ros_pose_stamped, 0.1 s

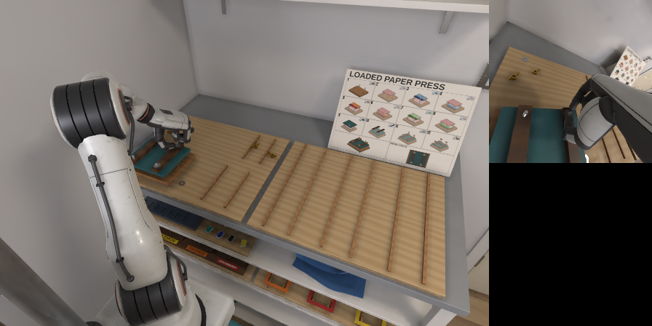R 559 313 76, 2 -1 -100, 86 -50 2, 6, tips 24 47 155, 25 85 156, 9 64 89, -14 61 79, -31 59 72. Base. Camera -103 -316 742, 66 36 -66, 44 -90 -5
pose: {position: {x: 0.5589, y: 0.3134, z: 0.0765}, orientation: {x: 0.867, y: 0.498, z: 0.005, w: 0.011}}
gripper: {position: 0.0060}
thumb: {thumb_x: 0.0237, thumb_y: 0.0469, thumb_z: 0.1548}
index: {index_x: 0.0253, index_y: 0.0848, index_z: 0.1564}
middle: {middle_x: 0.0092, middle_y: 0.0636, middle_z: 0.0893}
ring: {ring_x: -0.0140, ring_y: 0.0615, ring_z: 0.0793}
little: {little_x: -0.0312, little_y: 0.0593, little_z: 0.0721}
base: {forward: 0.0000, left: 0.0000, turn_left: 0.000}

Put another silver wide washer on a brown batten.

pose: {position: {x: 0.5589, y: 0.3134, z: 0.0762}, orientation: {x: 0.867, y: 0.498, z: 0.005, w: 0.011}}
gripper: {position: 0.0111}
thumb: {thumb_x: 0.0237, thumb_y: 0.0444, thumb_z: 0.1551}
index: {index_x: 0.0241, index_y: 0.0887, index_z: 0.1564}
middle: {middle_x: 0.0092, middle_y: 0.0637, middle_z: 0.0893}
ring: {ring_x: -0.0142, ring_y: 0.0617, ring_z: 0.0790}
little: {little_x: -0.0311, little_y: 0.0592, little_z: 0.0727}
